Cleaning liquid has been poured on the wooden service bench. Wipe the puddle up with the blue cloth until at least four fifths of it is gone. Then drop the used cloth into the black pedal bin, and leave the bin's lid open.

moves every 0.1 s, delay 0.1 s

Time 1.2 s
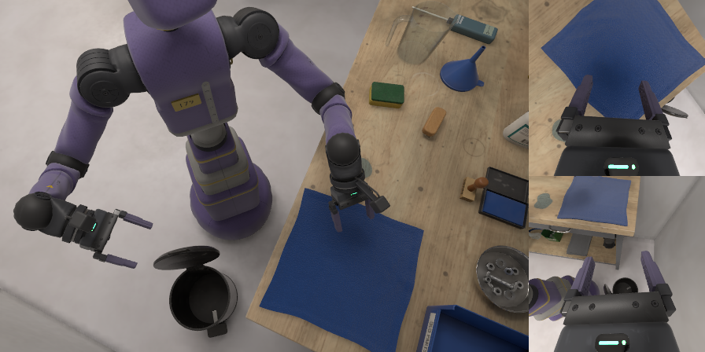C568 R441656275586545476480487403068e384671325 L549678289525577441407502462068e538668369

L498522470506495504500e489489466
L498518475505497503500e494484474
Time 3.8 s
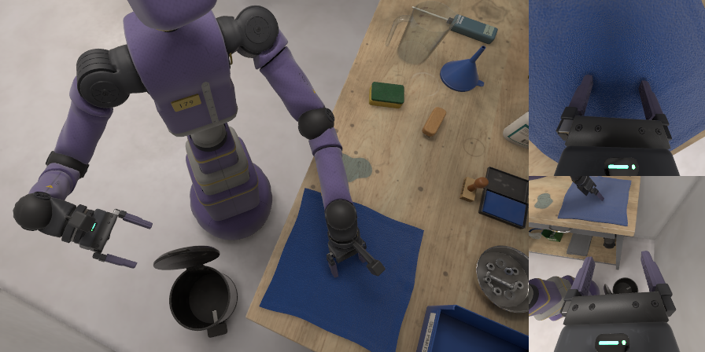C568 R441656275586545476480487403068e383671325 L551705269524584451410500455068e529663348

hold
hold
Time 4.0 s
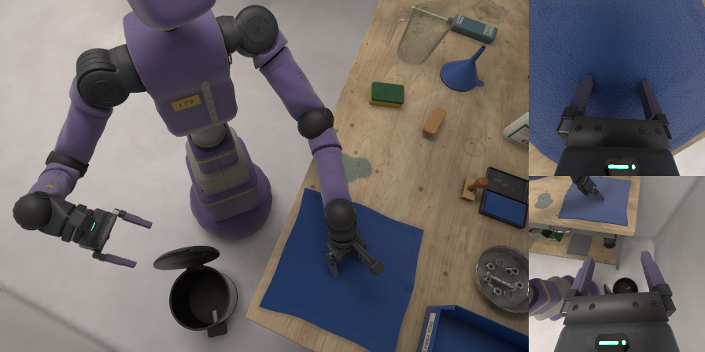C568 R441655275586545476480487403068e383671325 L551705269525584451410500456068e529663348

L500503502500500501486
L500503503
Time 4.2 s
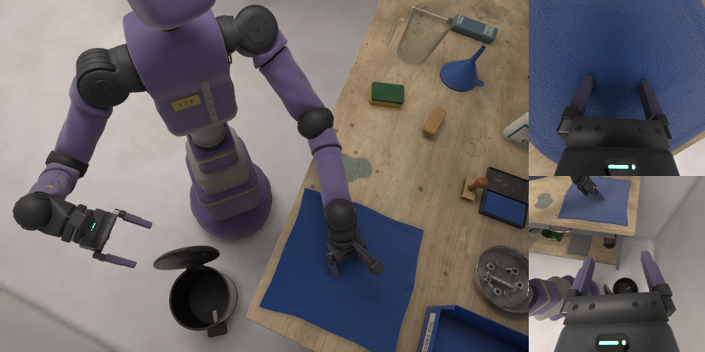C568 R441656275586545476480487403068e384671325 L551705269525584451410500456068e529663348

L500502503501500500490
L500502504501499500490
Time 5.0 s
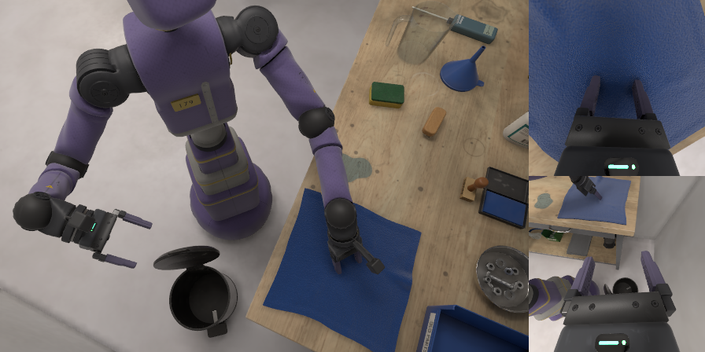C568 R441656275586545476480487403068e383671325 L551705270524584451411500455047e529663349

L501502505
hold
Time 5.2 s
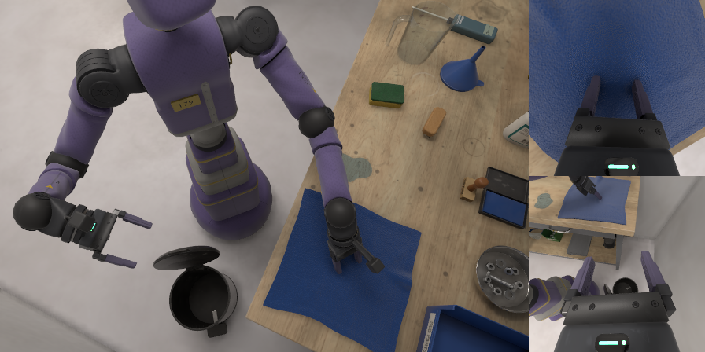C568 R441656275586545476480487403068e383671325 L551705270525583451411500455039e530664350

L500502504501500500490
L501502505501500500490
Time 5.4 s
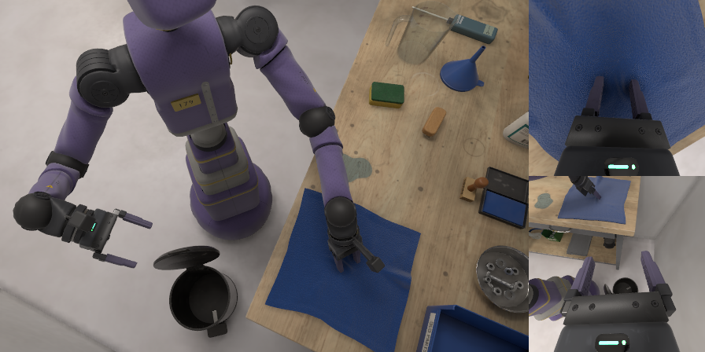C568 R441656275586545476480487403068e383671325 L551705271525584451411500455031e530664350

L501502504500500500490
L501500504500500501490
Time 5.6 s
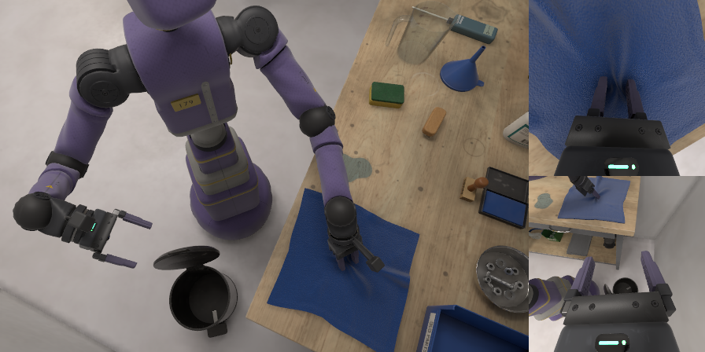C568 R441656275586545476480487403068e383671325 L551705271525584451411500455021e530664350

L500496503501500501491
L500487504500499500491
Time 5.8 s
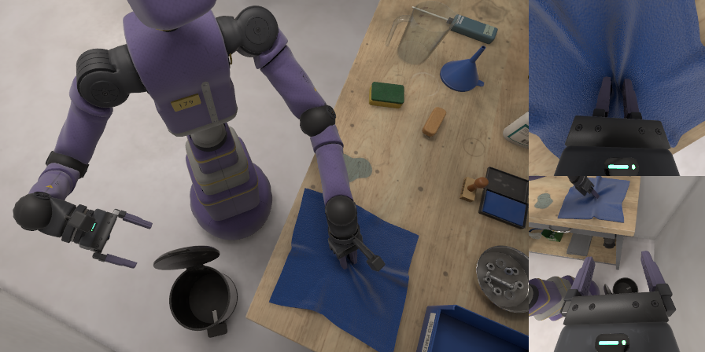C568 R441656275586545476480487403068e383671325 L551705271524584451410500455011e530664351

L500478505499499500495
L501468507
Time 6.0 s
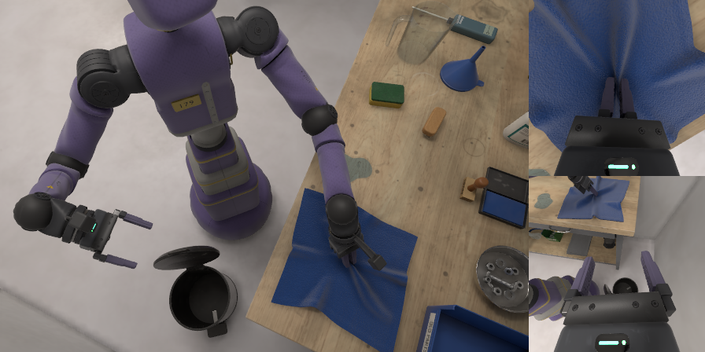C568 R441656275586545476480487403068e383671325 L551701272525584451411500455005e531664351

L501460508500499500500
L501455510500498499500
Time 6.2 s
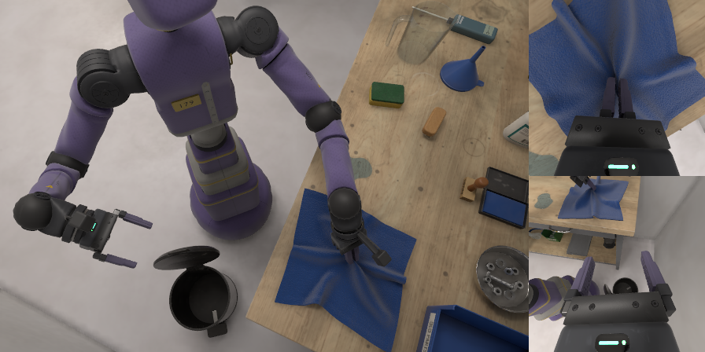C568 R441655275586545476480487403068e383671325 L551694273525584451411500454005e533662352

L502452512499498499500
L503453516499497500500
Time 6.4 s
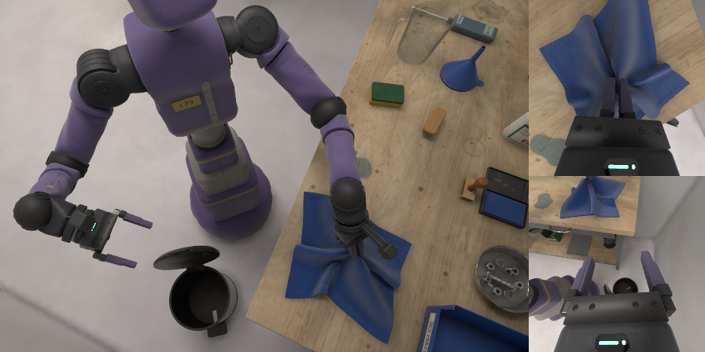C568 R441655275586545476480487403068e383671325 L551684275526583451412500453005e536659353

L503456520499497500500
L504459526499496500500
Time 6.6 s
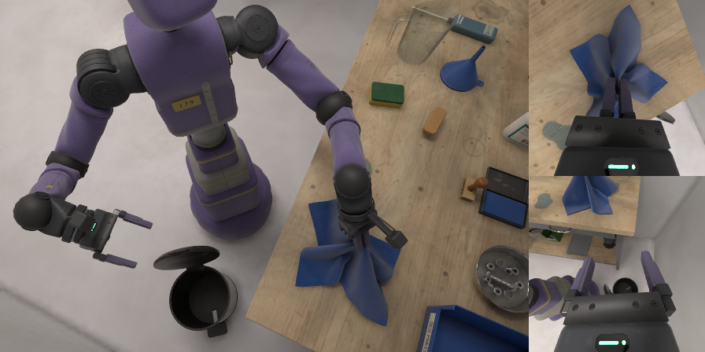C568 R441656275586545476480487403068e383671325 L552674279527583451413500451005e538656354

L506462532499494499500
L506468537499493499500e517484520
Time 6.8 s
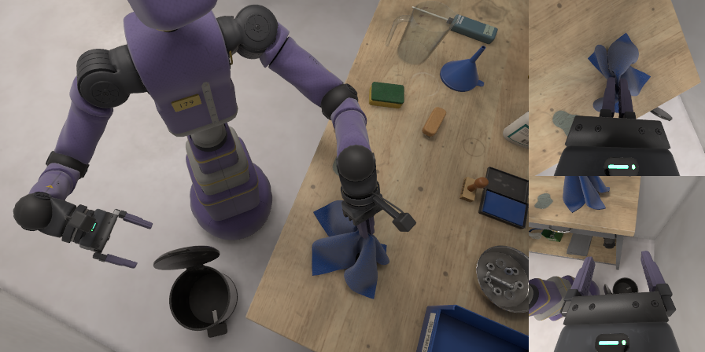C568 R441656275586545477480487403068e383671325 L553665285529582451414500448005e541654357

L506474541500493500500e517485525
L508481545500491501500e517484532
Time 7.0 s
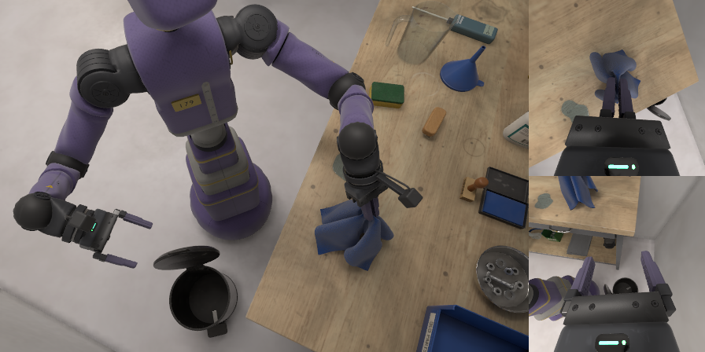C568 R441655275586545477480487403068e383671325 L554659293533581452417500444005e545651361

L508488547501490501500e515485535
L508494550501489501500e512484540
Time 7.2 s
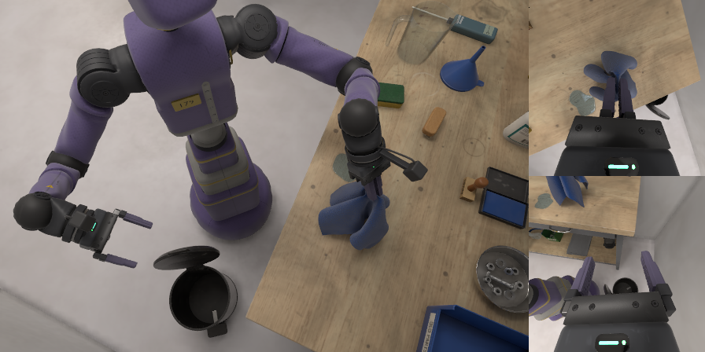C568 R441655275586545477480487403068e383671325 L556655302536581454421500439005e549647369

L507498550501488501500e509483544
L506499545501490501500
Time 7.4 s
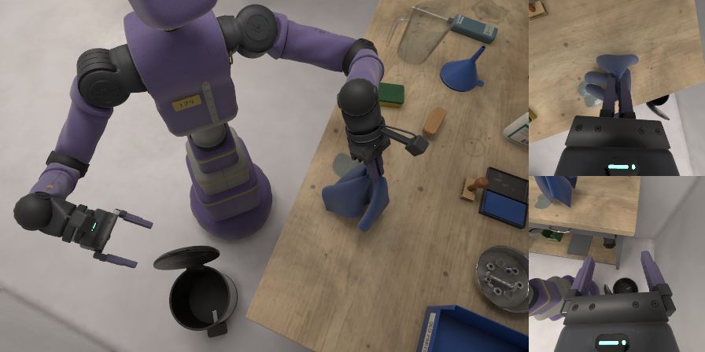C568 R441655275586545477480487403068e383671325 L558654313539582457426500432005e552644378

L506500537501491501500
L504500527501493501500
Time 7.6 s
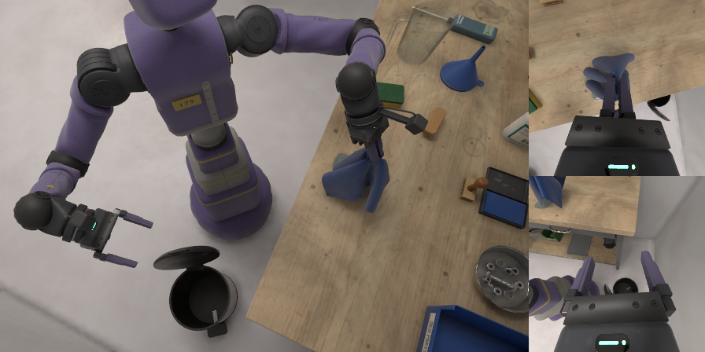C568 R442655275586545477480487403068e384671325 L559654322541582460431500428005e553640388

L502500517501496501500
L501500508
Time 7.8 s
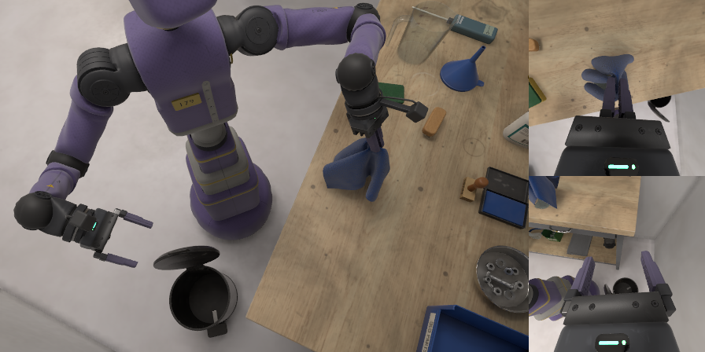C568 R442655275586545477480487403068e384671325 L560654327543582463434500425005e552636395

L500499503500499500500
hold
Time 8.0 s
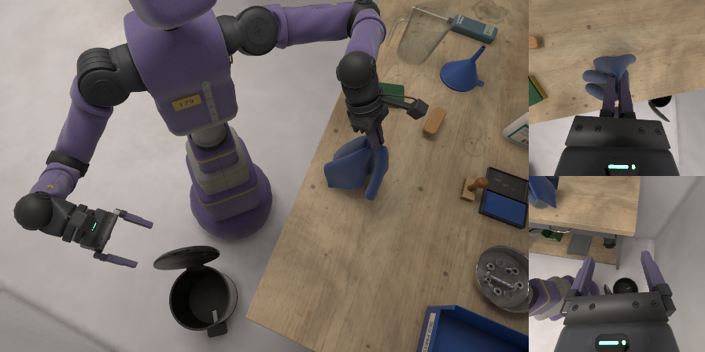C568 R442655275586545476480487403068e384671325 L560654328542583463435500424005e552634397

hold
hold
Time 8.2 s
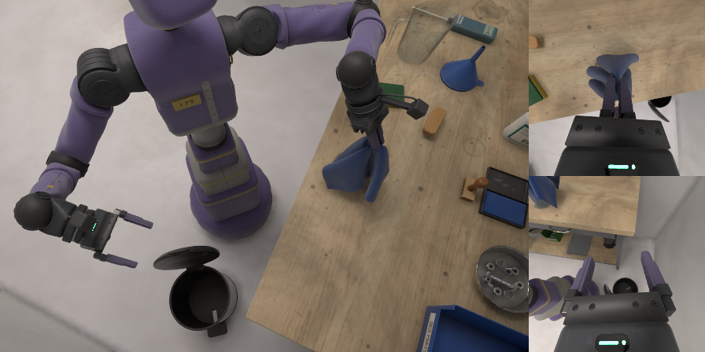C568 R442655275586545476480487403068e384671325 L560654328543583464435500424005e552634397

hold
L499499503
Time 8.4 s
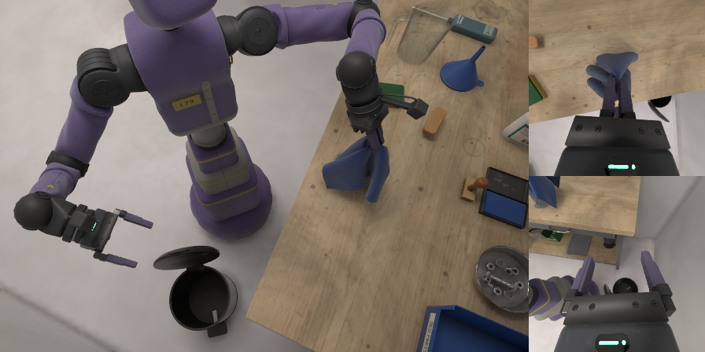C568 R442655275586545476480487403068e384671325 L560654328543583463435500424005e552634397

hold
L499499503
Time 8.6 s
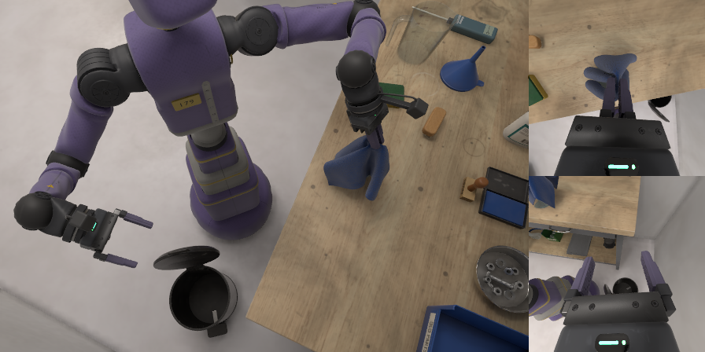C568 R442655275586545476480487403068e384671325 L560654328543583463435500424005e552634397

hold
hold
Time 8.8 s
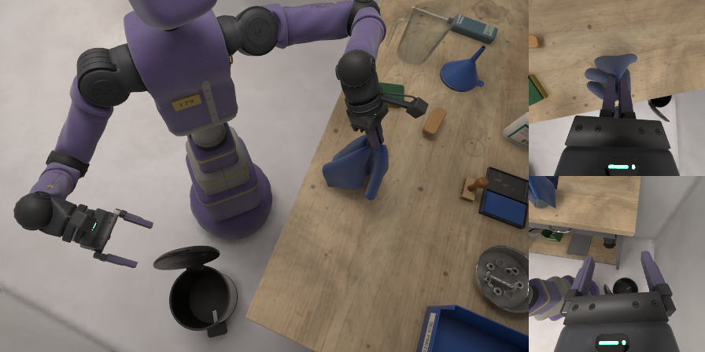C568 R442655275586545476480487403068e384671325 L560654328543583463435500424005e552634397

hold
hold
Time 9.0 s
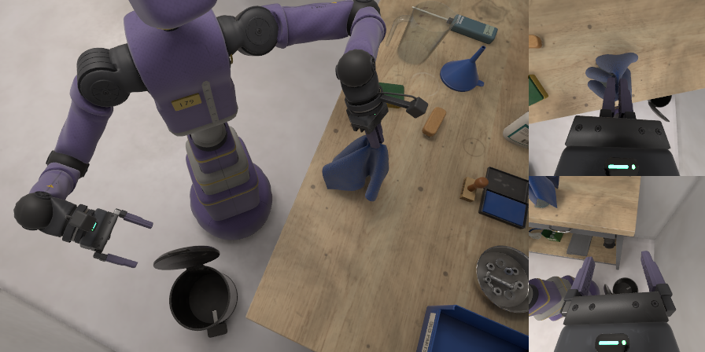C568 R442655275586545476480487403068e384671325 L560654328543583463435500424005e552633397

hold
L499508504501499501500
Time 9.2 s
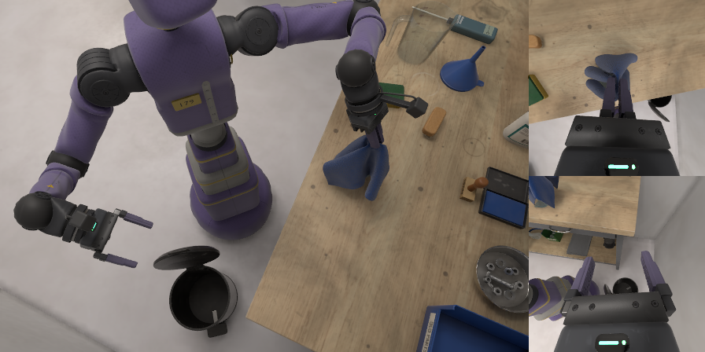C568 R442655275586545476480487403068e384671325 L560654328543583463435500424005e552633397

L500518507501498501500
L500530510502497502500
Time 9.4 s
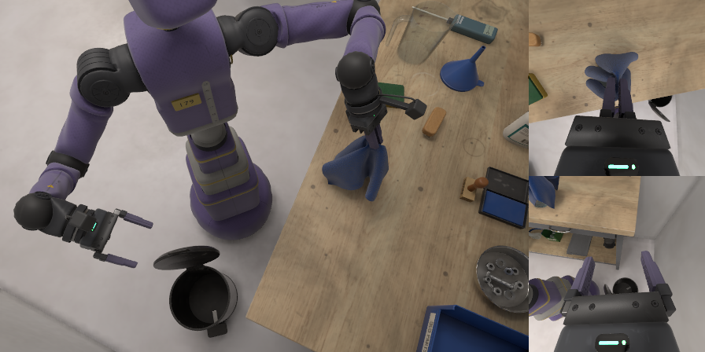C568 R442655275586545476480487403068e384671325 L560657329542583465436500423005e552633398

L500539513502497503500
L501544515502497504500
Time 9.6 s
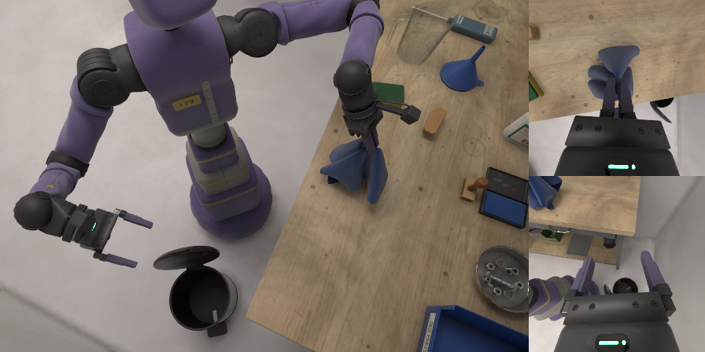C568 R442655275586545476480487403068e384671325 L560664331542585467438500422005e551631401

L501545515503497504500
L500544511502497502500
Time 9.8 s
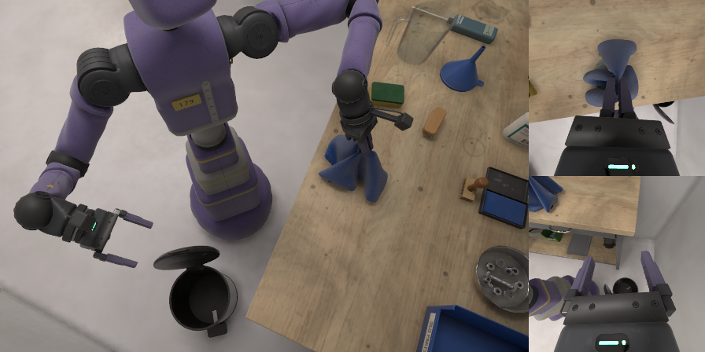C568 R441655275586545476480487403068e384671325 L560674334540586469439500421005e550627404

L499542507501498501500
L499539504
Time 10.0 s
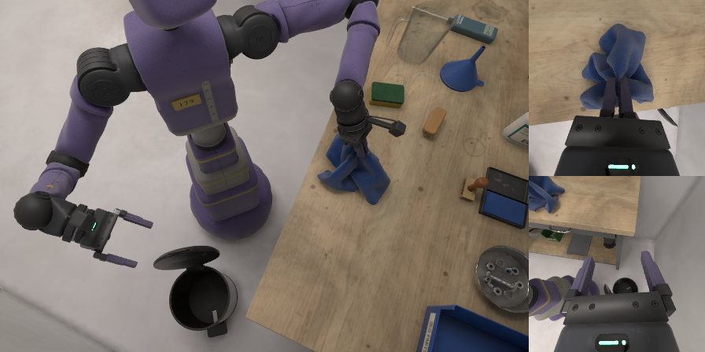C568 R442655275586545476480487403068e384671325 L561684336539587471441500419005e550628404

L499536502
L499530501
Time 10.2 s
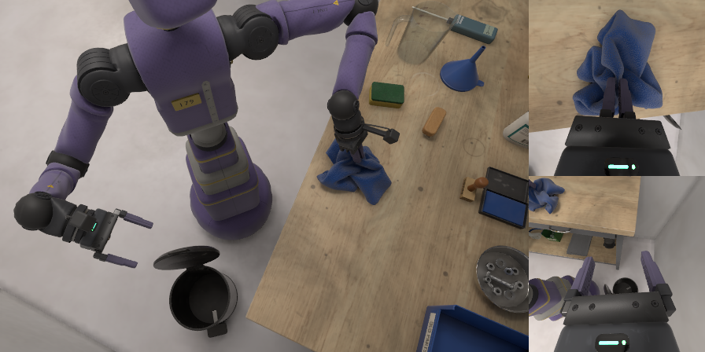C568 R442655275586545476480487403068e384671325 L561693336539588471441500419005e551631403

L499524501
L499517501
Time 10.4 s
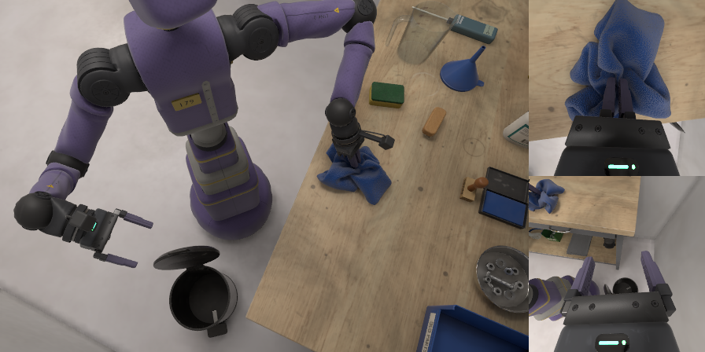C568 R442655275586545476480487403068e384671325 L561699336539588471441500419005e551635401

L500512501
L505507502
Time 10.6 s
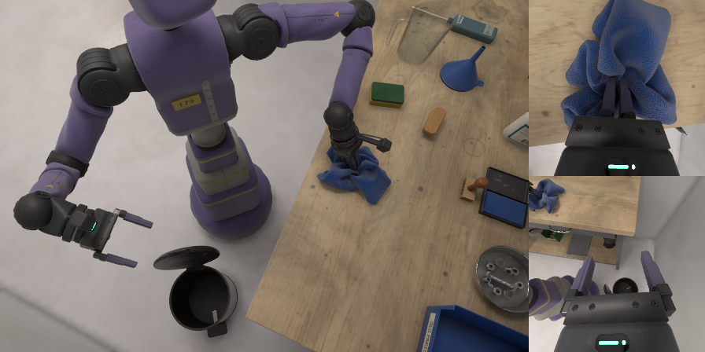C568 R441655275586545476480487403068e384671325 L560702336539587471441500419005e551638401

L508505504
L506505509
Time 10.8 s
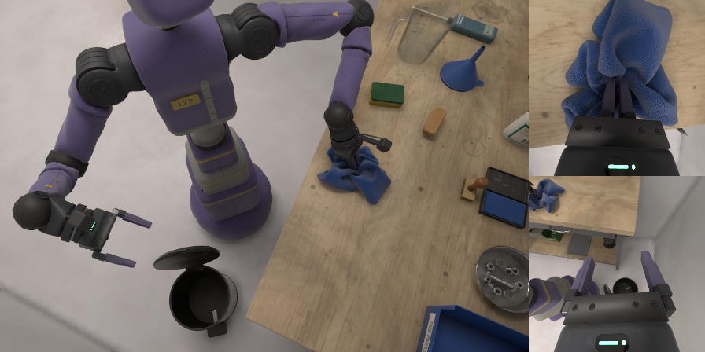C568 R441656275586545476480487403068e384671325 L561702337539587471441500419005e551638401

L500505512
L489505506
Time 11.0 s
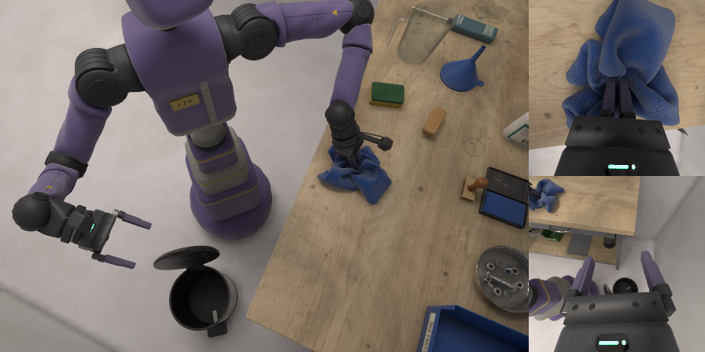C568 R441656275586545476480487403068e384671325 L562702338539587470441500420005e551636401

L482505495
L486505482
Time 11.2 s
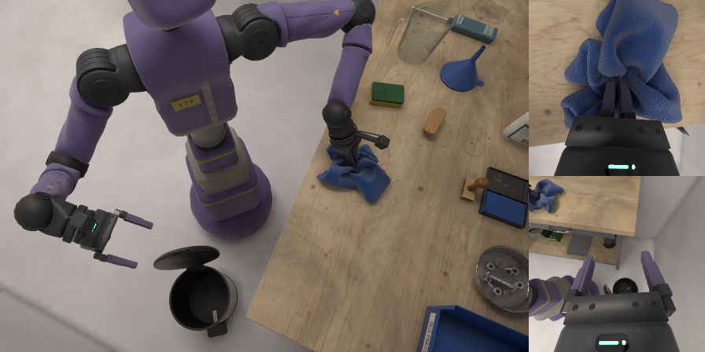C568 R442655275586545477480487403068e384671325 L559703338540587471441501419005e551636402

L497505473
L511504473
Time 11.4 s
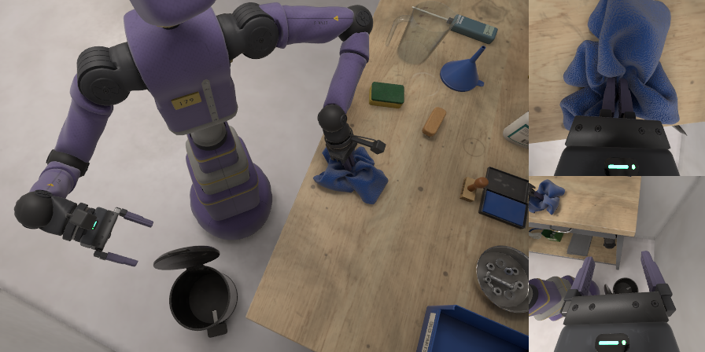C568 R441655276586545476480487403068e384671325 L557703334540587472441501419005e551641399

R501500499 L523504480
L530504493
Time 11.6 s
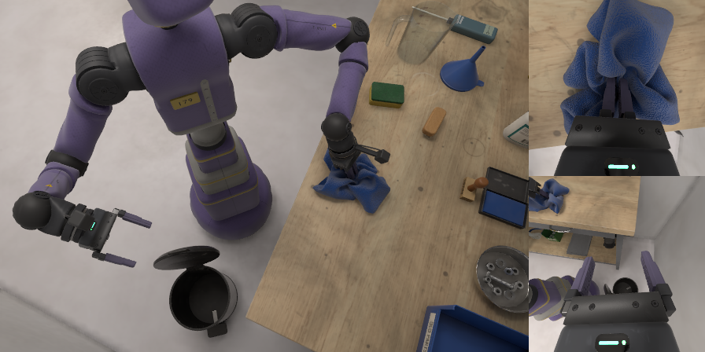C568 R441656275586545476480487403068e384671325 L560703329539588472441501419005e551646396

L532504506
L527504520
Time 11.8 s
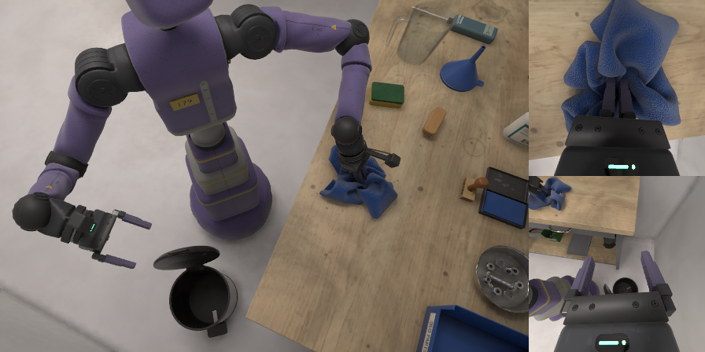C568 R441656275586545476480487403068e384671325 L566703327539588471441500420005e551647395

R501499503 L518504530
L505504534
